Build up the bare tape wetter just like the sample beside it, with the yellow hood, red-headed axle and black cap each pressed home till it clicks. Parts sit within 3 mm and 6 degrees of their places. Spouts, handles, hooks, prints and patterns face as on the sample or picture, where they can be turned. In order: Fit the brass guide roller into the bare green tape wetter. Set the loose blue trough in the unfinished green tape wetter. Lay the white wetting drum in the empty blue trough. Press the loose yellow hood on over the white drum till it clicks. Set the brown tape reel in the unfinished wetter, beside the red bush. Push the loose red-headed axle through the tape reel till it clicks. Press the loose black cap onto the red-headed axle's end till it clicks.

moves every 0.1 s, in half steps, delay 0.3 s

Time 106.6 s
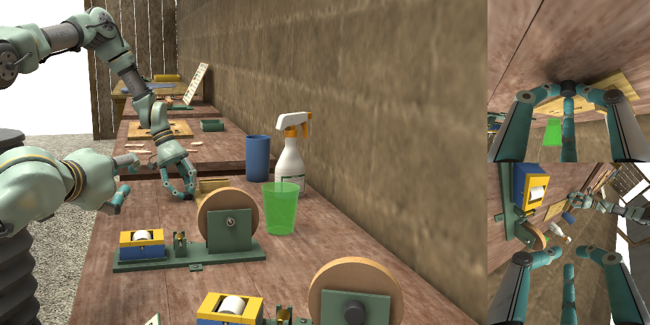C513 R451560454527521594488404525027t500479646i519511647m481511646e391572349 L463604583542587472512525596018t500520646i517488646m491495644e403493587

Li481518487
Lm515510489
Li481519487
hold
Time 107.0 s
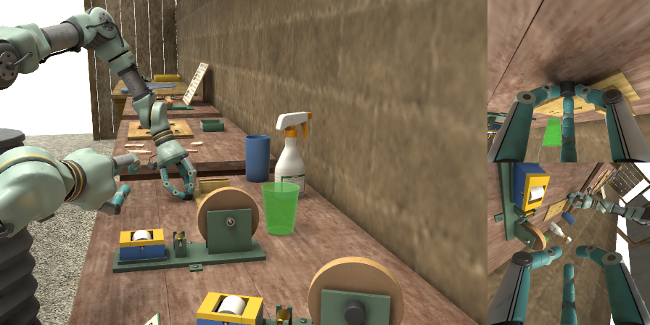C513 R451560454527521594488404525027t500479646i519511647m481511646e391572349 L463604583542587472511525596017t500519646i515487646m491494644e403493587

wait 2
Li482520487e490510506
Le482514509
Le478516511
Le482516509
Le482516509
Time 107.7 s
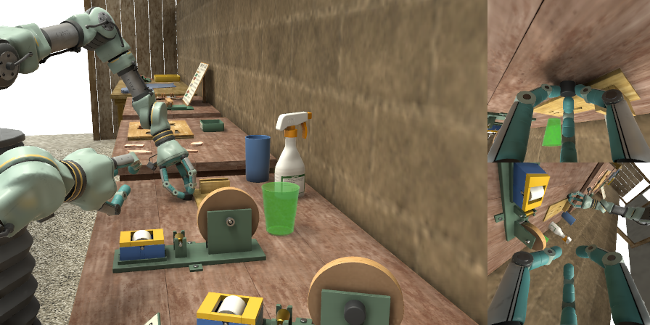C513 R451560454527521594488404525027t500479646i519511647m481511646e391572349 L463604583542587472512525596017t500519646i516487646m491494644e401494587

hold
Li482521487e484518508
Le486518508
Le480516508
